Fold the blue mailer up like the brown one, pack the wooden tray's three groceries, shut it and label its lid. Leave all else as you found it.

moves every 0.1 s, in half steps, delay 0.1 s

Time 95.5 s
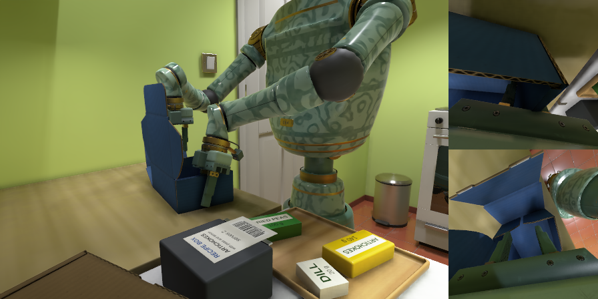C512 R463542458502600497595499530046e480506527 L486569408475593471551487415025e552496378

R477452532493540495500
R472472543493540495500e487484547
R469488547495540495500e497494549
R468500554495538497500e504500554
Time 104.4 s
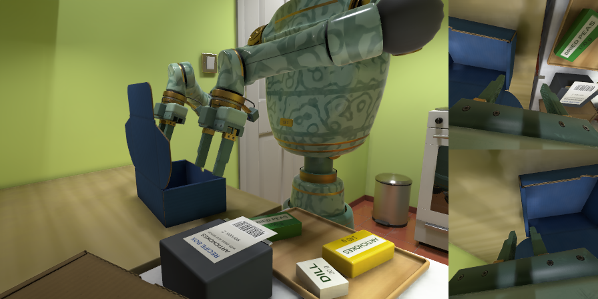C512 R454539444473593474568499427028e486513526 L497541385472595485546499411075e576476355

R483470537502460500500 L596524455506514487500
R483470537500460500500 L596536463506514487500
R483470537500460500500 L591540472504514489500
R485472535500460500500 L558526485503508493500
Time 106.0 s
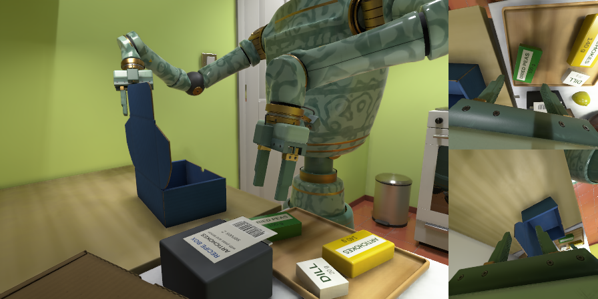C512 R434516453514593465594499534050e469489523 L522549375481598493535500406075e596475351

R470474474500464502500
R483484484500478502500
hold
hold
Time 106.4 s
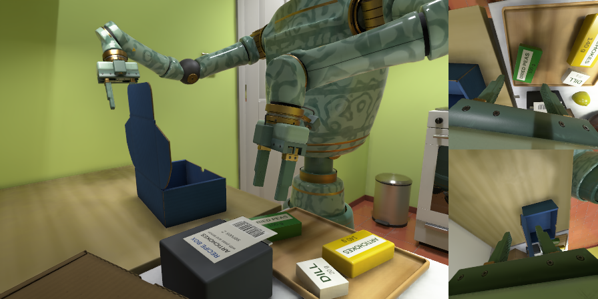C512 R429511449521593469585499553050e468482514 L522549374481598493535500406075e596475351

R500500502500500500500
hold
hold
R500498500
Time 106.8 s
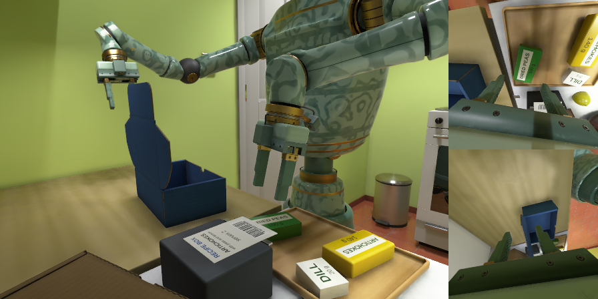C512 R429511449521593469584499554050e468482514 L522549375481598493535500406075e596475351

hold
L504520499500500500497
L508560497
L508580497500500500497
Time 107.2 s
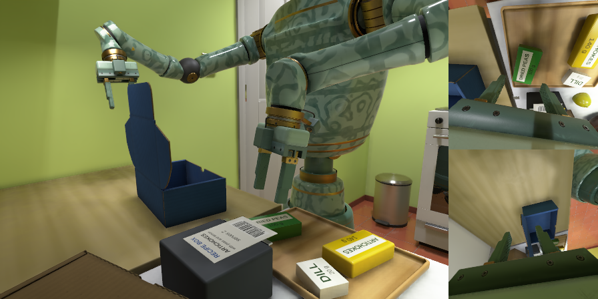C512 R429511449521593469584499554050e468481514 L522555374481598493535500406072e596477351

L506572497
L502550500
hold
hold
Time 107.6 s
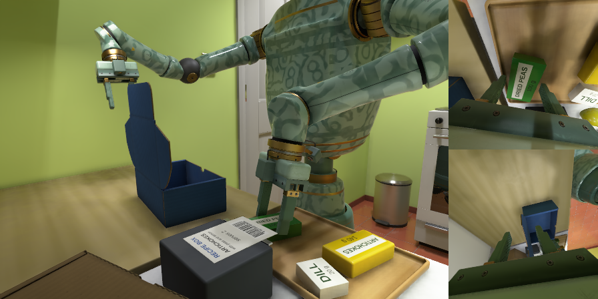C512 R429511449521593469584499554050e468481514 L523566374481598493535500406069e595482353

hold
L500500500500500500497
hold
L500500502500500500497
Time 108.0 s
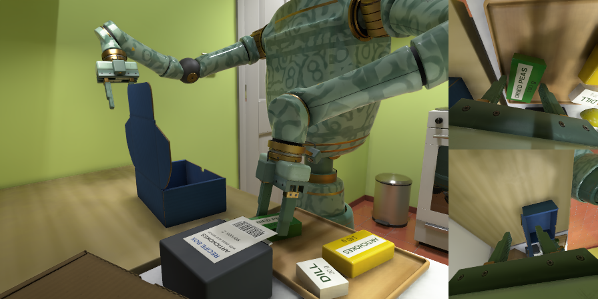C512 R429511449521593469584499554050e468481514 L523566374481598493535500406066e595482353

L502498502
L502498500500500500497
hold
L500498500500500500497
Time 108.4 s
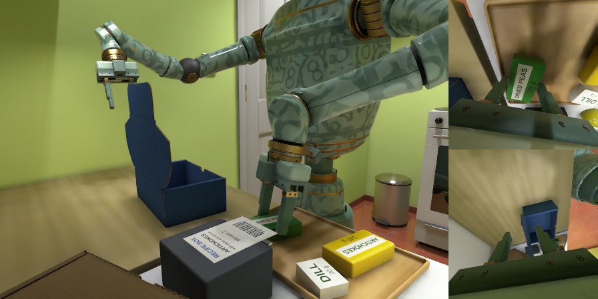C512 R429511449521593469584499554050e468481514 L523566374481598493535500406061e595482353

hold
L500500502500500500497
hold
L500500500500500500497
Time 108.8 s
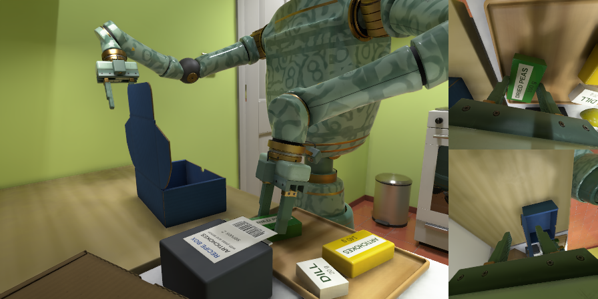C512 R429511449521593469584499554050e468481514 L523566374481598493535500406055e595482353

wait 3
L500454502500498500500e505474491
L498410502500496500500e508454485
L490388503500494500500
L477394510500492500500
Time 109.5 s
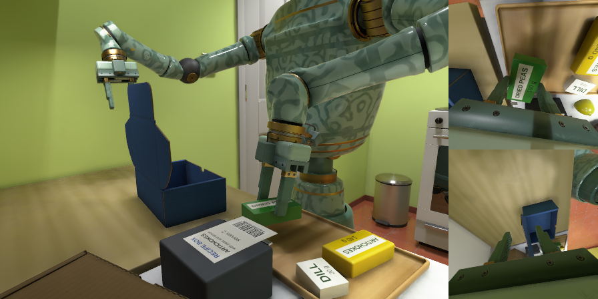C512 R429511449521593469584499554050e468482514 L522551374481598492537500407055e596475351

L447422522500492500500
L418454535500494500500
L407480551500496500500
L408492563500496500500
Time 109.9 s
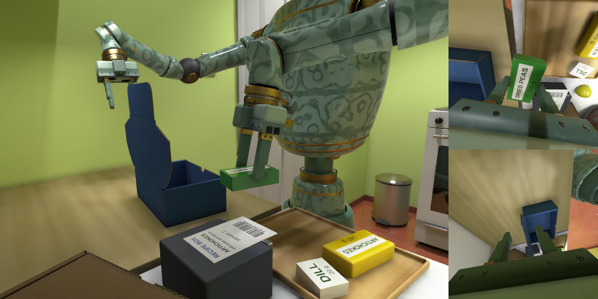C512 R429511449521593469584499553050e468482514 L507540381481598491541500409055e581474352

L414498574500494500500
L419500577500492500500
L421502581500492502500
L426502582500492502500
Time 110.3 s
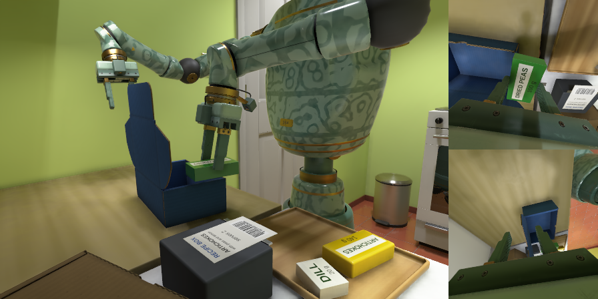C512 R429511449521593469584499554050e468482514 L490541396482598491546500411055e560476362

L426502584500494502500
L426502582500494502500
L424502583500494502500
L427506580500494500500
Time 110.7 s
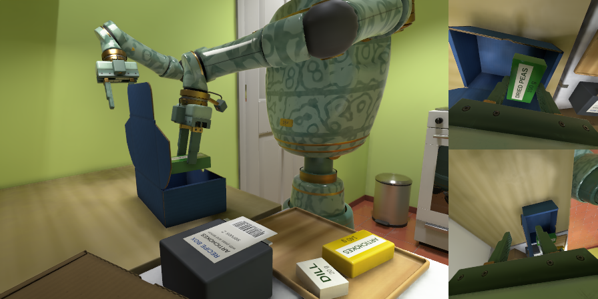C512 R429511449521593469584499554050e468482514 L474542414483598490550500414055e542477377

L436524571
L450548556500496502500
L473578533
L491596509
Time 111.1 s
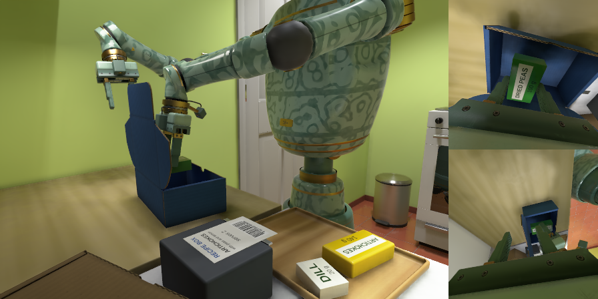C512 R429511449521593469584499554050e468482514 L463551426483598489553500415055e533483394

L502594498
L504570497
L504540497
L502514498498500502508
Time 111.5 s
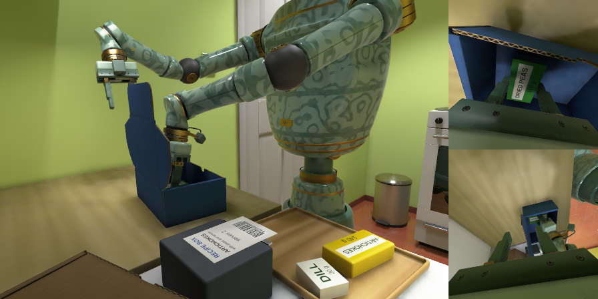C512 R429511449521593469584499554050e468482514 L463566426483598489553500415055e534491399

hold
L502502500500500500500
hold
hold
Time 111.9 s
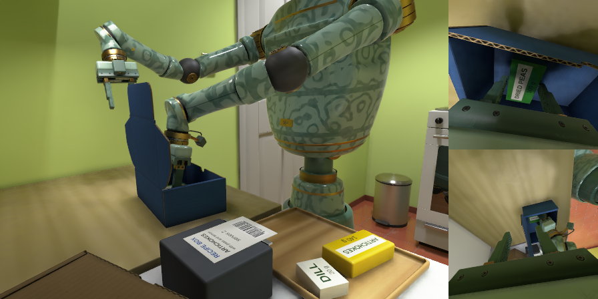C512 R429511449521593469584499554050e468482514 L463567426483598489553500415063e534491399

hold
hold
L500452500e495472481
L500406500e492448463
L505386495
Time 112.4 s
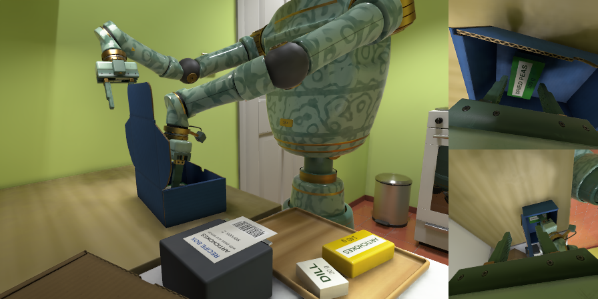C512 R429511449521593469584499554050e468482514 L463557426482598489553500415063e533486396

L516394487500500500512
L541426465
L568462441500502498500
L584484426
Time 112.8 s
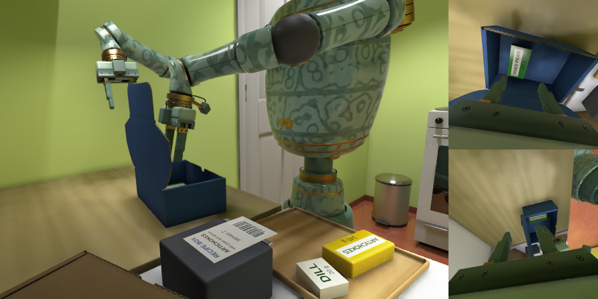C512 R429511449521593469584499554050e468482514 L471542419482598489552500415063e538478382

L587492424
L588496426
L588496426500502498500
L589496424
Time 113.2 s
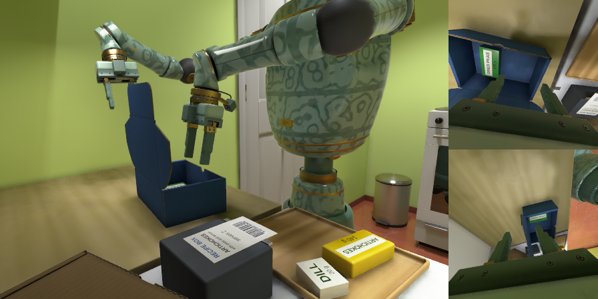C512 R429511449521593469584499554050e468482514 L489541404482598489551500414075e555476365

L589496424
L590498426
L590498426500502500500
L592498427
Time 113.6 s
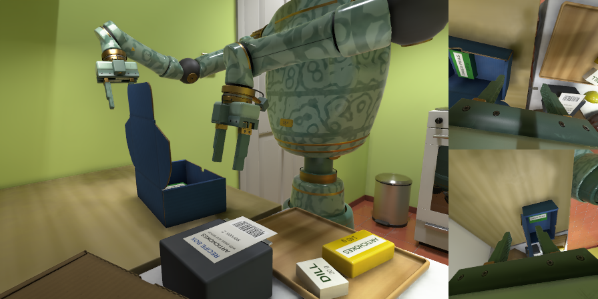C512 R429511449521593469584499554050e468482514 L507540388482598490551500414075e576474354

L592498427
L590500430500500498500
L591500431
L591500431
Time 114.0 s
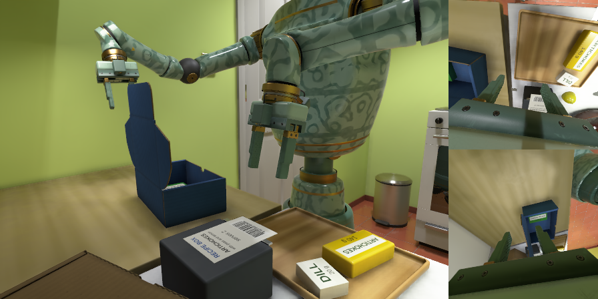C512 R429511449521593469584499554050e468482514 L526540373482598490550500413075e600470350

L591502431498502498500
L591510433
L589522434500502500500
L582540439
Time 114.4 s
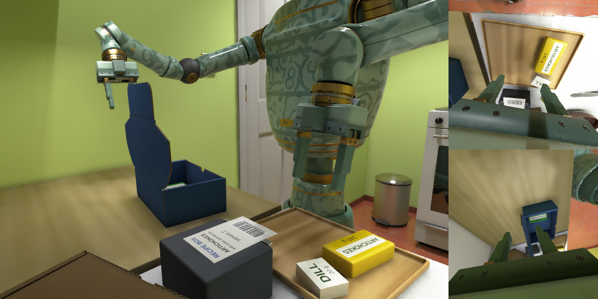C512 R429511449521593469584499554050e468482514 L544542359482598490549500413075e622464352

L571550447
L545536467
L518514487
hold
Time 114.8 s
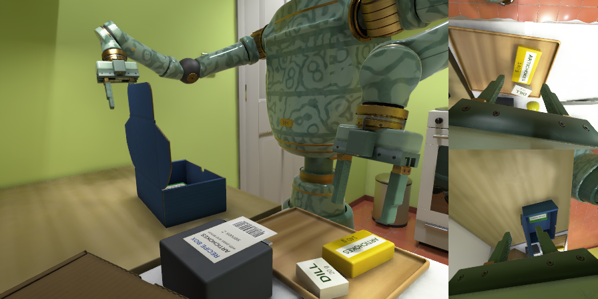C512 R429511449521593469584499554050e468482514 L554550352482598490549500413075e629462355

hold
hold
hold
L498540500
L496580501500502498500
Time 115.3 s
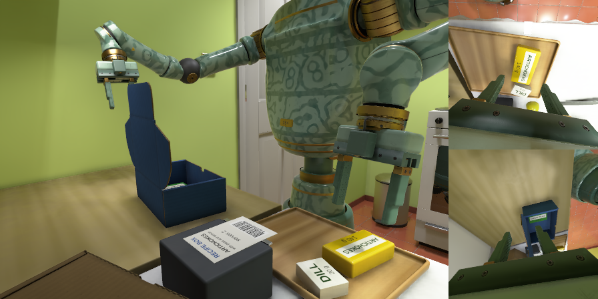C512 R429511449521593469584499554050e468482514 L554550352482598490549500413075e628463354

L498588500
R500500500 L500566500
L502534502
hold
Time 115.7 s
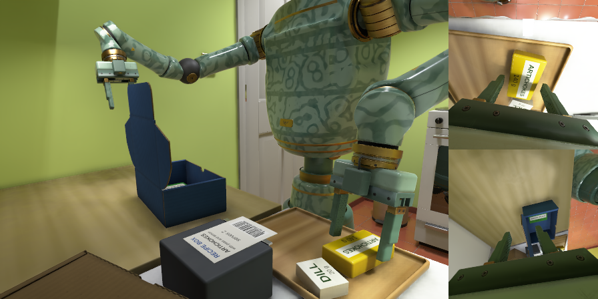C512 R429511449521593469584499554050e468482514 L554566352483598490548500412075e622470353

L500500500
L500500500498500502497
hold
L502498502500500500500
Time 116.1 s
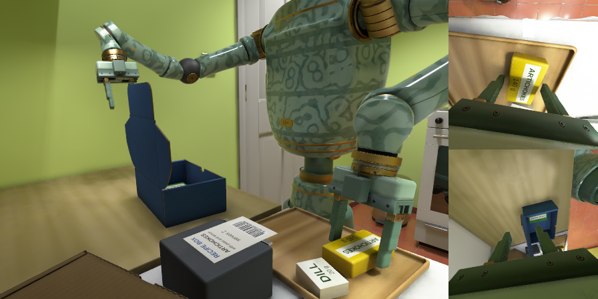C512 R429511449521593469584499554050e468482514 L554567352482598490548500412072e622470353

L500498500500500500497
L500498500500500500500
L500500500500500500497
hold
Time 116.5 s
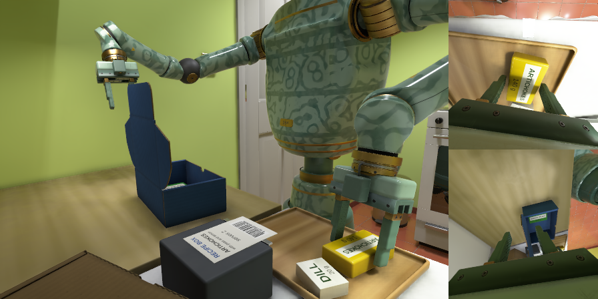C512 R429511449521593469584499554050e468482514 L554567352482598490548500412066e622470353

L500500500500500500497
hold
L502498502500500500497
hold
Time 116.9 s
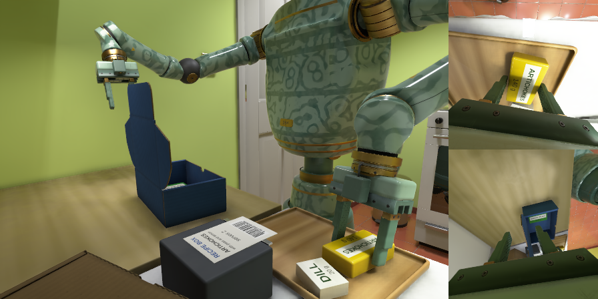C512 R429511449521593469584499554050e468482514 L554567352482598490548500412060e622470353

L500498500500500500497
L500500500
L500500500500500500497
hold
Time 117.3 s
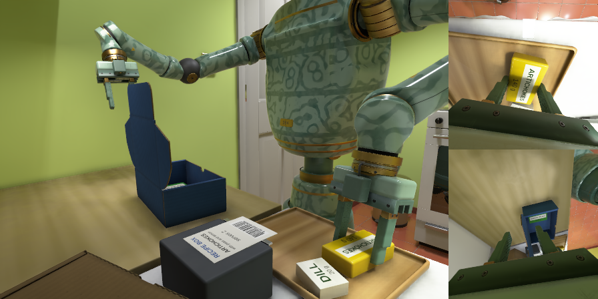C512 R429511449521593469584499554050e468482514 L554567352482598490548500412057e622470353

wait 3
L500456500
L498412502
L491390507500498500500
L482396517
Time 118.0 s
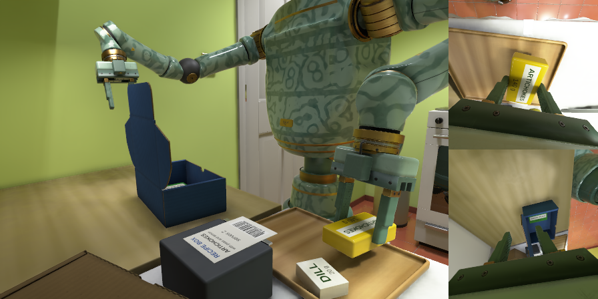C512 R429511449521593469584499554050e468482514 L553553352482598490548500413057e627464354

L456418531500498500500
L432442547e449506484
L416470559500498500500
L412486562
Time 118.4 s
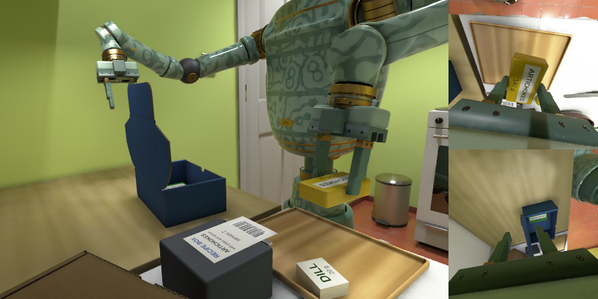C512 R429511449521593469584499554050e468482514 L541540361482598489550499413057e618465351

L413498564
L413498564
L411498566500498502500
L413498564
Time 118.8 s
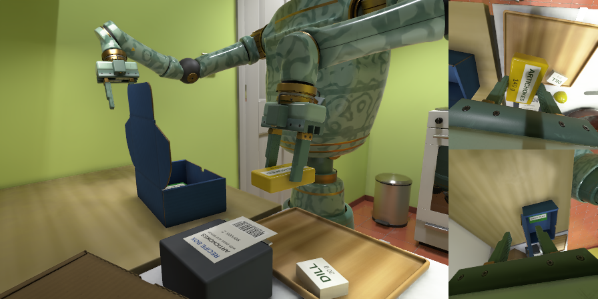C512 R429511449521593469584499554050e468482514 L522540374483598489551499414057e596471350

L413498564
L413500564
L413502564e396508532
L415504564500498502500
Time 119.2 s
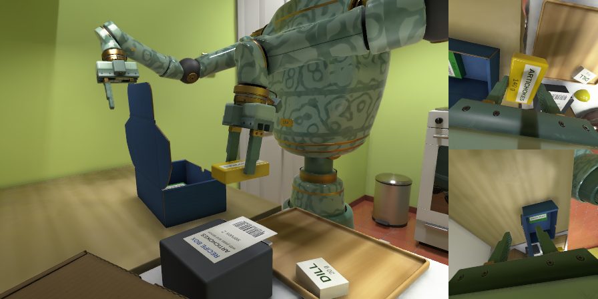C512 R429511449521593469584499554050e468482514 L504541387483598489551499414057e574475355

L413502564
L414504562
L412504562502500500500
L416510561
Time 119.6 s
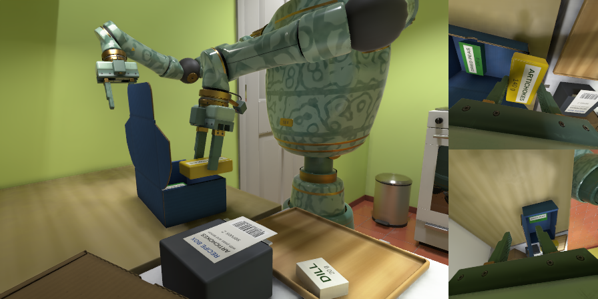C512 R429511449521593469584499554050e468481514 L485542400483598489552499415057e554477366

L429530551500498502500
L447556538
L472582518
L492596503
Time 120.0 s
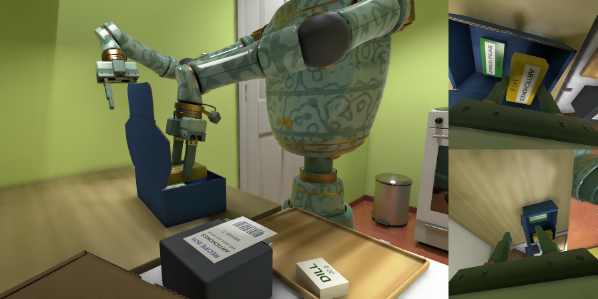C512 R429511449521593469584499554050e468481514 L473553409483598489553500415057e544483378

L502590498
L504566497
L504536497
L504514497500500500508
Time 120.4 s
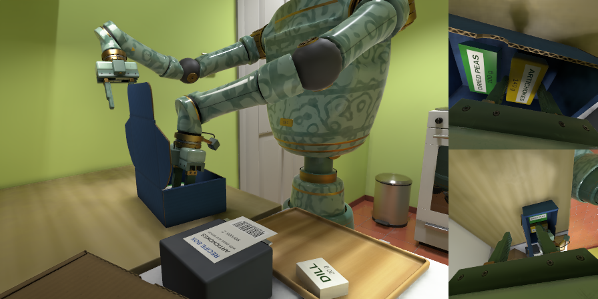C512 R429511449521593469584499554050e468481514 L473567409483598489553500415058e544491383

hold
hold
hold
hold
hold
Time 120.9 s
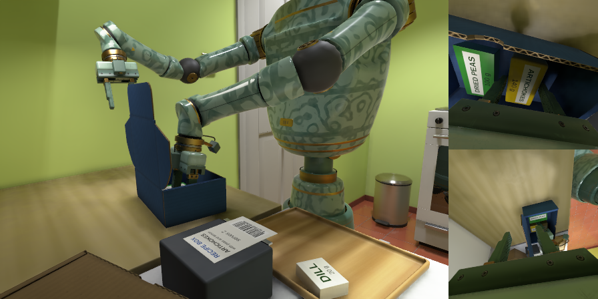C512 R429511449521593469584499554050e468481514 L474568408483598489553500415065e545491383

hold
L500454500
L502406500
L504382497e496436462
L511390490500502500508e502436461
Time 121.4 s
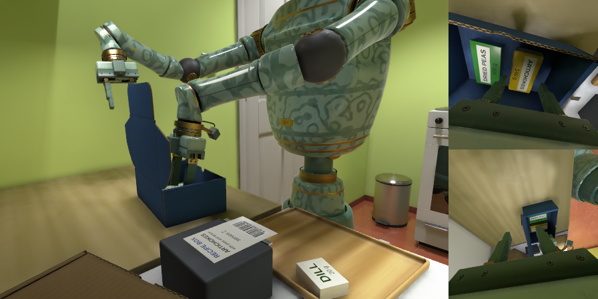C512 R429511449521593469584499554050e468482514 L474552408482598489553500415065e544483377

L533422463500504498500
L557452435500506498500
L572478418502508498500
L578490413502508498500
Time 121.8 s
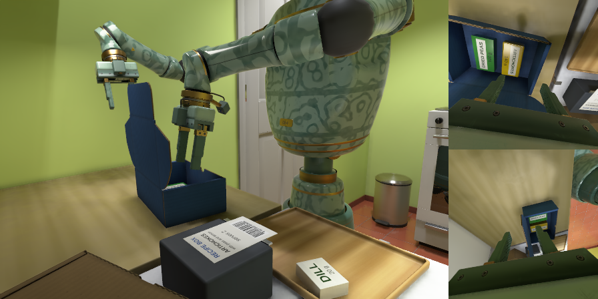C512 R429511449521593469584499554050e468482514 L484541397482598490549500413073e555476365

L578496413502508498500
L576496414500508498500
L576496414499508496500
L577496411499508496500
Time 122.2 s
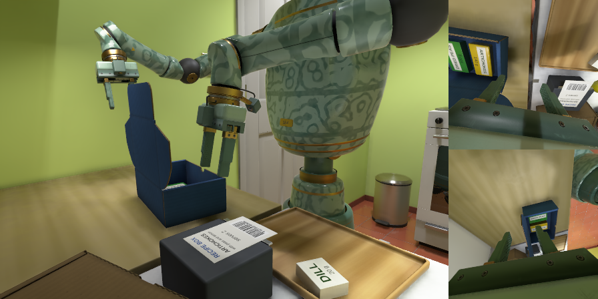C512 R429511449521593469584499554050e468482514 L499540378483598491544500410073e575474355

L576498414502508498500
L576498416502508498500
L578500415500508498500
L576502416500508498500
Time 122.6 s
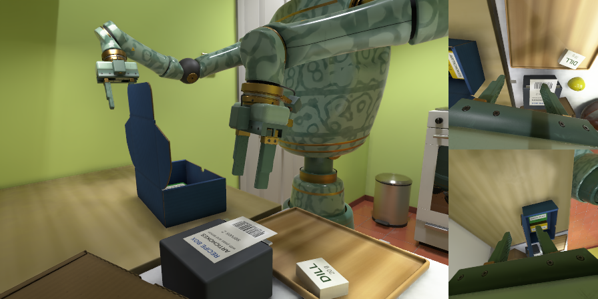C512 R429511449521593469584499554050e468482514 L515540360484598493538500408073e594472350

L576510414500508498500
L572522416500508498500
L567542425500508498500
L559556434500506498500
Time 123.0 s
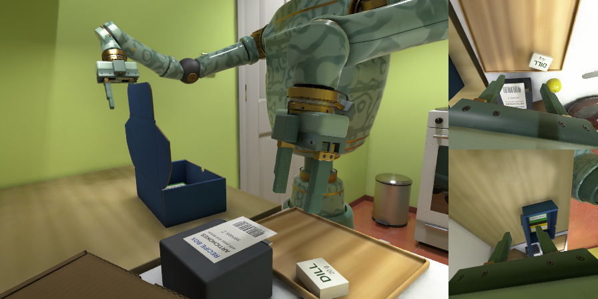C512 R429511449521593469584499554050e468482514 L530545343485599494533500406073e608470350

L536540460500504498500
L514516486
hold
hold
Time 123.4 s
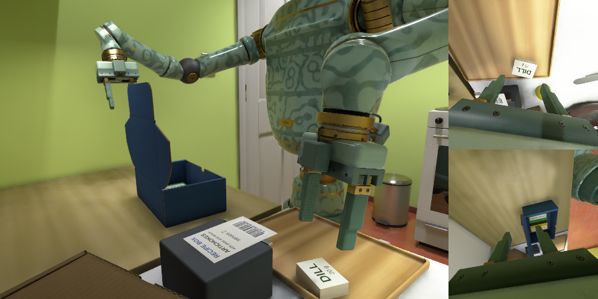C512 R429511449521593469584499554050e468482514 L535551338485599495531500405073e610471351

hold
hold
L500538500500502500500
L502576498500504500500
L502582498
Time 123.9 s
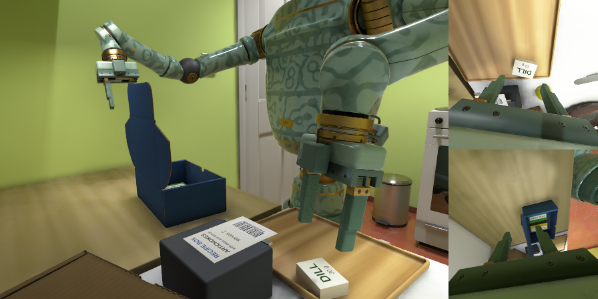C512 R429511449521593469584499554050e468482514 L535556338485599495530500405073e608474351

L502560500e480520503
L500532502
L500510500
hold
